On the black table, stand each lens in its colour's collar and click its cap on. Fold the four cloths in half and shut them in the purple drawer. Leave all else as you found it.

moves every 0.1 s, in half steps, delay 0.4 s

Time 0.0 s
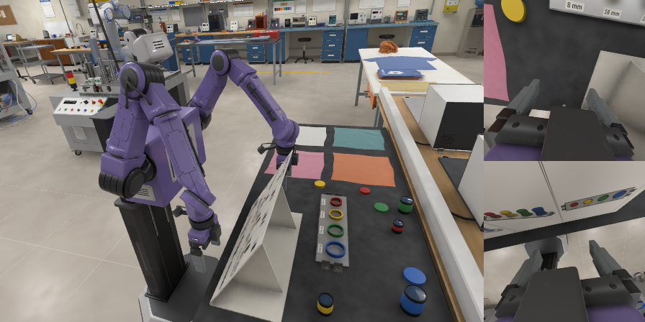C530 R465667391500600500468500405094e434544429 L532658470500600500468500405094e483551514

hold
R500496500 L500496500
R500486500e500486500 L500486500e500486500
R500470500e500470500 L500470500e500470500
R500454500e500454500 L500452500e500454500
R500438500e495444505 L500438500e496444503
R500430500e491440507 L500430500e496438503
R498432500e493438505 L500432500e496438503
R498436500e496440503 L498436500e498438500
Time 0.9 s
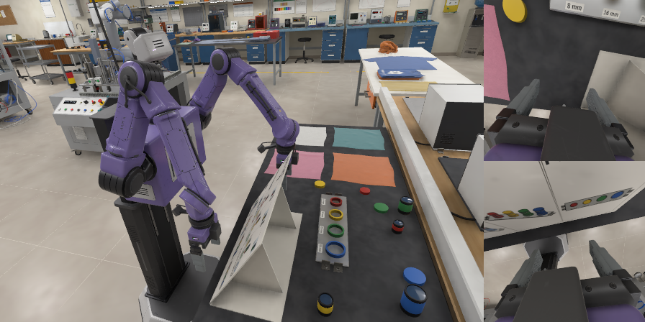C530 R465665391500600500468500405094e433542430 L532656470500600500468500405094e483549514

R500440500e500440500 L500440500e500440500
R500442500e502440500 L500442500e500440500
R500440500e500440500 L500440500e500440500
R500442500e502440500 L500442500e502440500
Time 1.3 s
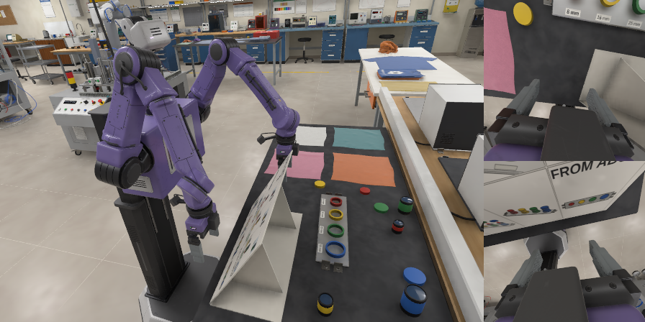C530 R465655391500600500468500405094e432533430 L532647470500600500468500405094e483541514

R500440500e500440500 L500440500e500440500
R500440500e500440500 L500440500e500440500
R500442500e500440498 L500442500e500440500
R500446500e505442495 L500446500e502442498
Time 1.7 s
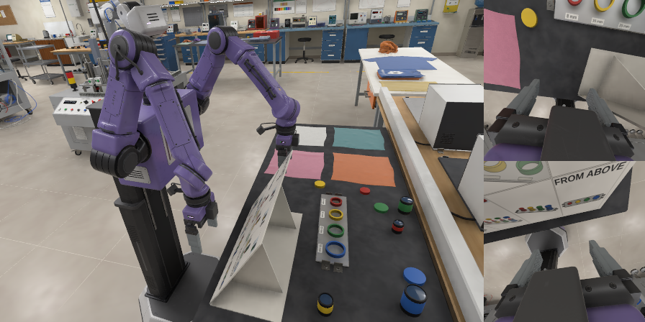C530 R465646391500600500468500405094e432524430 L532638470500600500468500405094e482531514

R500458500e511448490 L500458500e505450495
R500474500e511464492 Le505466495
L500488500
hold
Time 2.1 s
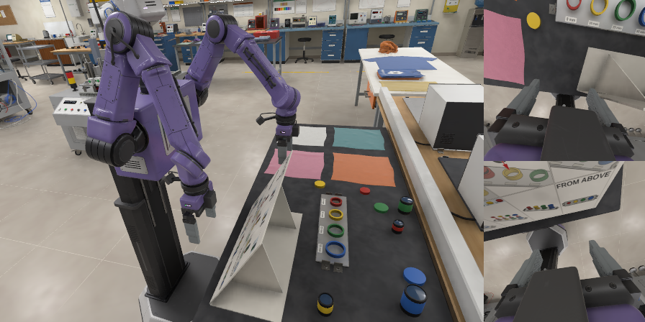C530 R465637391500600500468500405094e432515430 L532628470500600500468500405094e483522515

hold
hold
R500476474e484492484 L510486501
R502456445e476486475 L522476501
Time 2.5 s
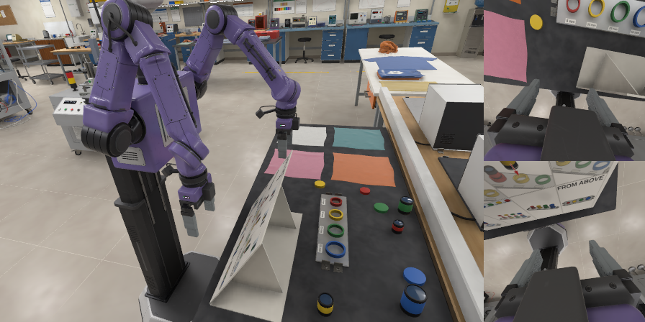C530 R465632391500600500468500405094e434509429 L532623470500600500468500405094e483516514

R503438419 L533466502
R503430407 L535462501
R503428405 L536460501
R507426408 L539460503
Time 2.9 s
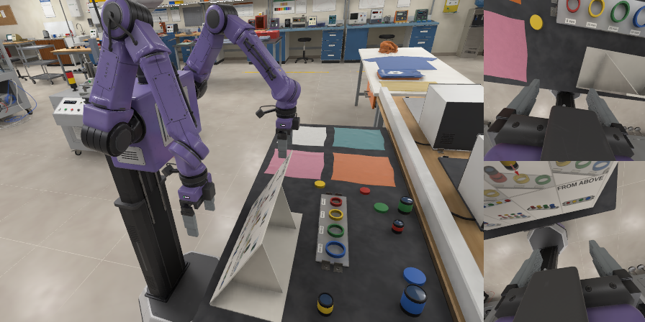C530 R465631391500600500468500405094e434508429 L532623470500600500468500405094e483516514

R527420430 L539460503
R548412455 L539460503
R569406474 L539460503
R579402485 L539460503
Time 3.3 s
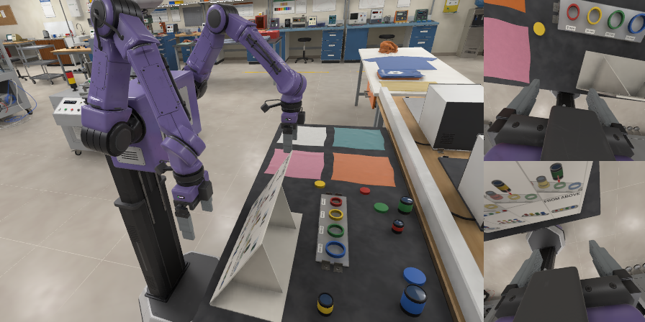C530 R466622378500600500468501405094e430506424 L537618470500600500468500405094e484516515

R583402488e513506508 L539460503
R583402490e516506502 L536460501
R583402490e520508495 L536460501
R585406490e524508486 L538460501
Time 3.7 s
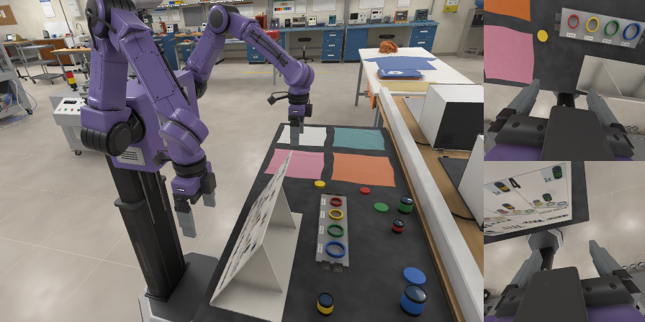C530 R471609369500600500468500405094e428506423 L543612470500600500468500405094e486517516

R598428494 L539460503
R611454501 L539460503
R624476505 L539462503
R630488508 L538462501
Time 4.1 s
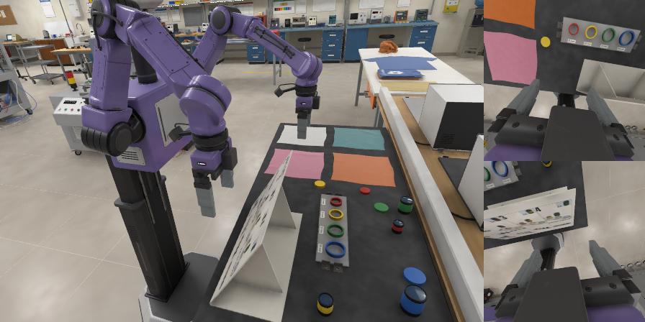C530 R484594367500600500468500405094e431507424 L549606470500600500468500405094e487518517

R632492508 L538462501
R632494508 L536460501
R632492508 L537460503
R626494509 L536462501
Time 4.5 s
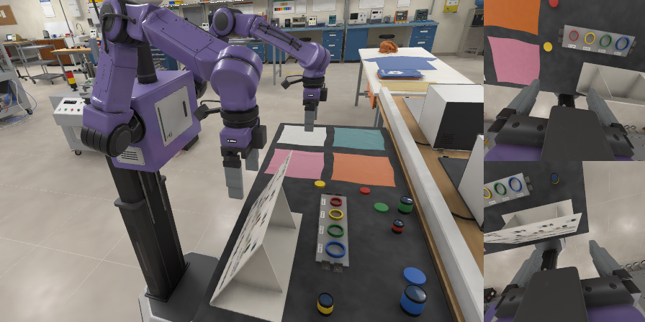C530 R499584367500600500468500405094e438509420 L554599471500600500468500405094e489519517

R594496505 L527472502
hold
R522500501
hold
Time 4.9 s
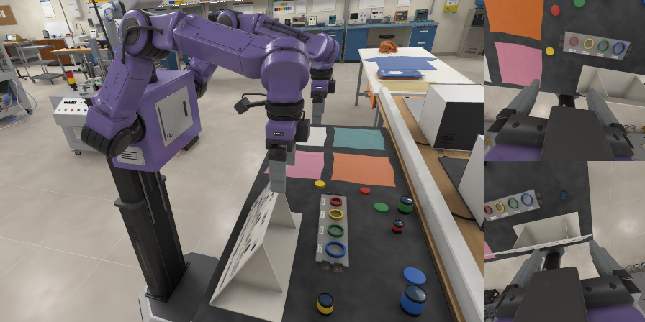C530 R519583368499600500468500405094e450517413 L560593471500600500468500405094e492522517

L498498500
hold
R502500500
hold
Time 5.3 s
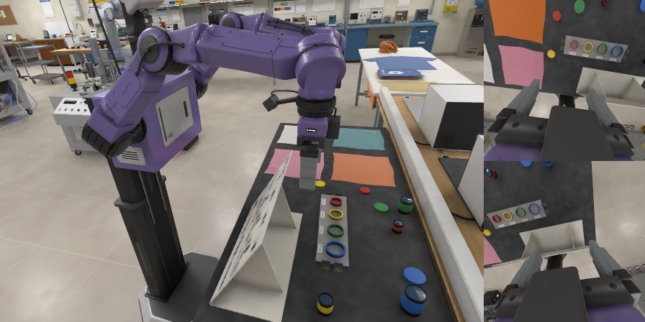C530 R531583368499600500468500405094e457524408 L564590471500600500468500405094e494523516

B506500500
B517500500
B530500501
B541500501
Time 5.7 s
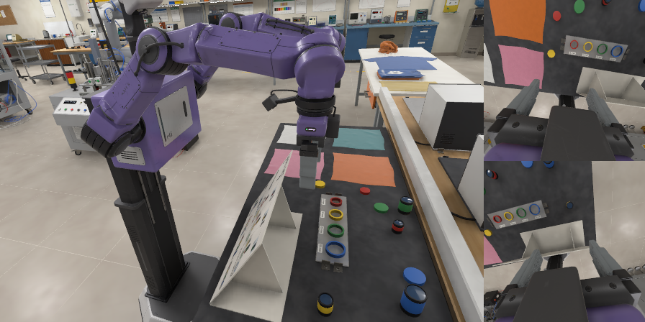C530 R531583368500600500468500405094e457524408 L564590471500600500468500405094e494523516

B551500501
B558500501
B563500502
B566500502
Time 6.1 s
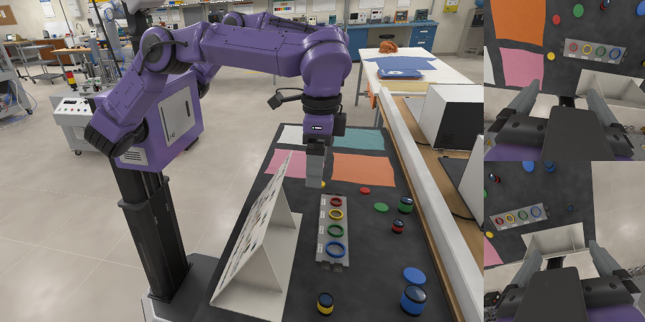C530 R536582367501600500468500405094e463524406 L568589470501600500468500405094e500523514

B566500501
B564500501
B559500501
B552500501
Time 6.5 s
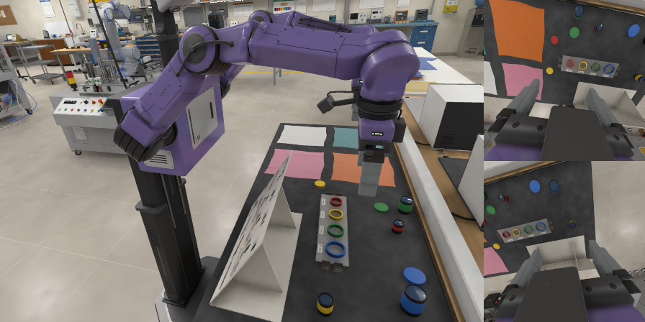C530 R559583359500600500468500405094e485524398 L591590462500600500468500405094e521523507

B542500501
B531500501
B519500501
hold
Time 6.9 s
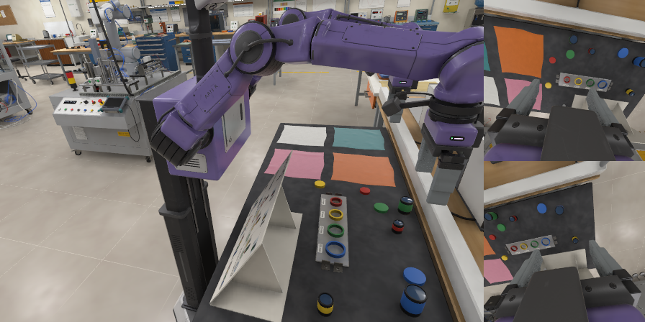C530 R585583351500600500468500405094e510524390 L617590454500600500468500405094e546523499

hold
hold
hold
hold
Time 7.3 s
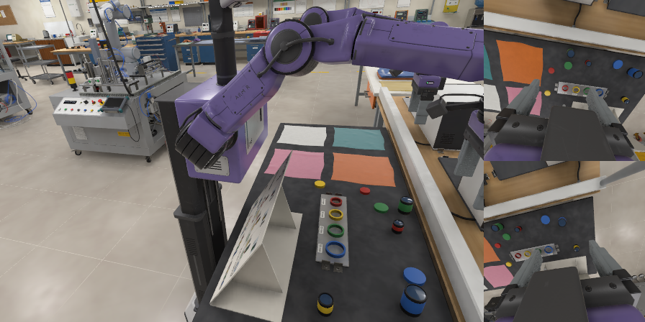C530 R599583347500600500469500405094e523524386 L630591450500600500468500405094e559524495

hold
hold
hold
hold
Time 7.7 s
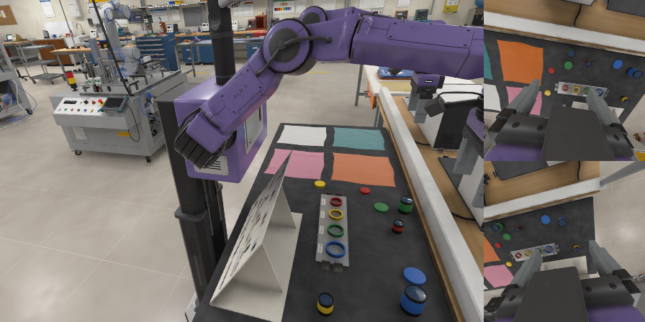C530 R598582348500600500469500405094e524524386 L629590451500600500469500405094e559523495

R464524505 L492524487500500500476
R434550507 L486552474
R404572509 L480576460
R390580509 L476584455
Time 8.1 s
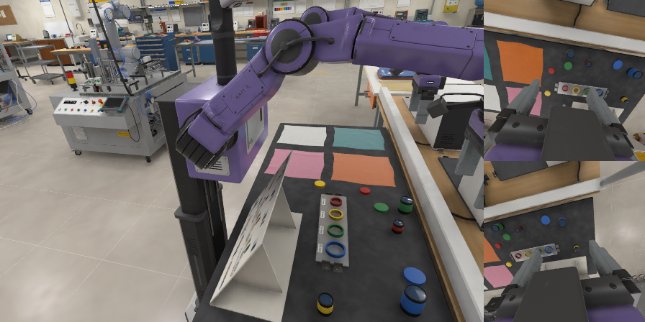C530 R598583347500600500469500405094e524524386 L630590450500600500468500405094e559524495

R384582510 L475584453
R382584510e455466543 L475586453
R385586512 L478586455
R385586512500502502500 L478590455
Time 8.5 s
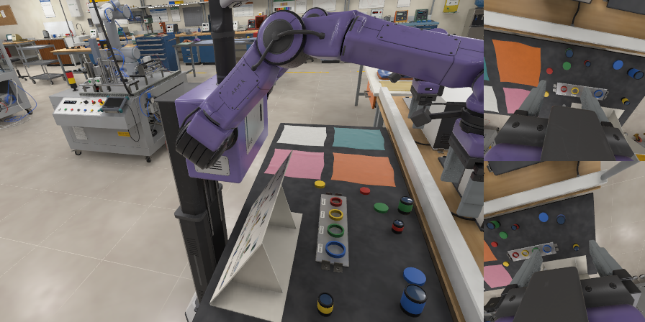C530 R592588348500600500469500405094e519520390 L628596447500600500469500405070e559524493

R385586512 L478588455
R389586512500502502481 L475588453
R404592509 L475586453
R426602508 L477586453
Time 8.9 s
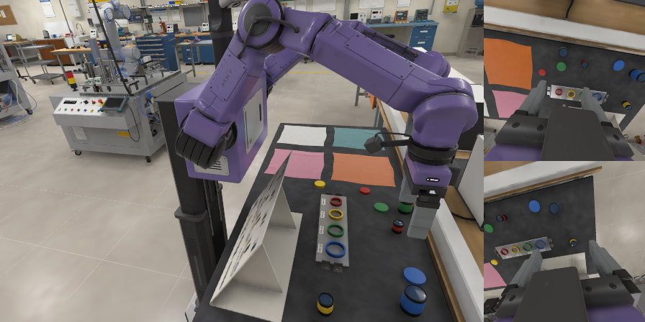C530 R574601350501600500469500405094e512514397 L624609440500600500469500405070e561528487

R444610506e527516476 L477588453
R454614504e536524469 L479588452
R456614504e541528460 L477588453500502500500e516554471
R456612504e541532450 L478588455e519556477
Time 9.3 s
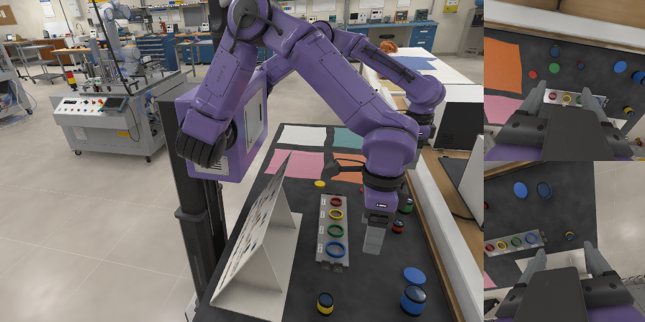C530 R558614352500600500468500405075e507511399 L621622433500600500469500405070e562533482

R456612504e542534442 L475588453e524562483
R458608504e540538436 L478582457e520560481
R468580504e529532449 L483562466498500498500
Re516520470
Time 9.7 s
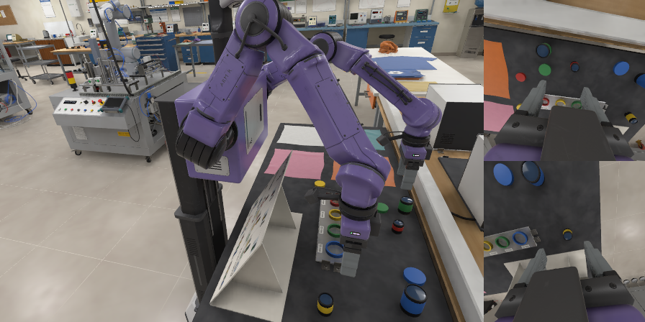C530 R550631352500600500468500405075e512514394 L618636426500600500468500405070e563540476

R492518501
hold
hold
hold
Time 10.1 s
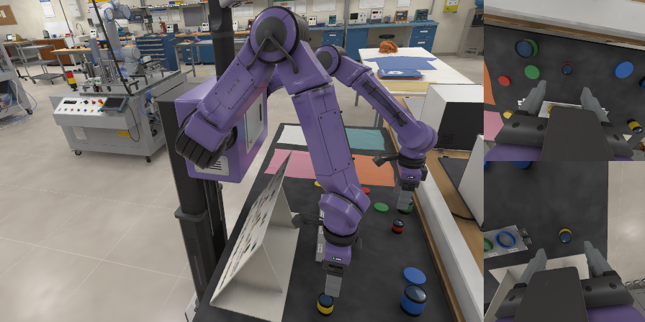C530 R543648353500600500468500405075e518519385 L614648420500600501468500405070e566550473

R498522500500500500490 L504524499500500500490
R494542501 L508546499
R492560501 L510566499e518556498
R492568501 L512572496e520564501
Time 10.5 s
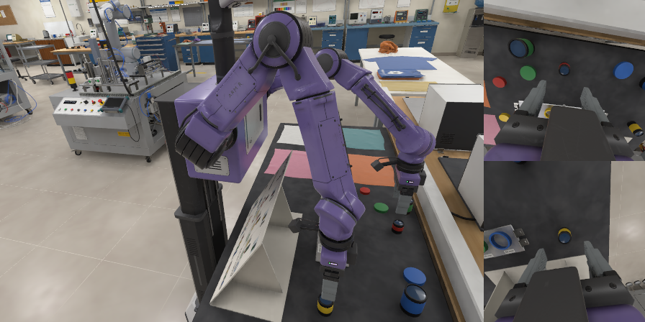C530 R542650353500600500468500405075e519520383 L614650419500600500468500405070e566551472

R492570501 L514576498
R490570503 L512574498
R492562501 L508566499
R496554501 L504554499
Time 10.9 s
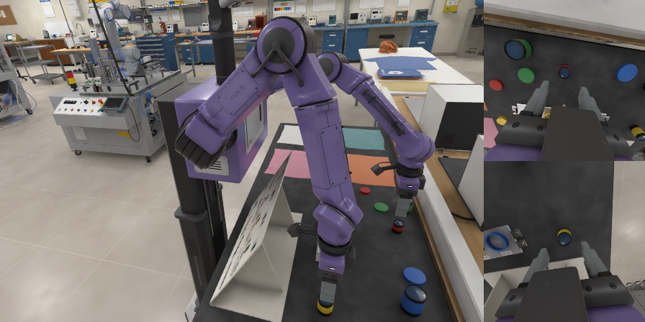C530 R542655353500600500468500405065e521523380 L614655419500600500468500405060e568555471

R498548500 L502546500
R498542500 L500540500
R500530500 L500530500
hold
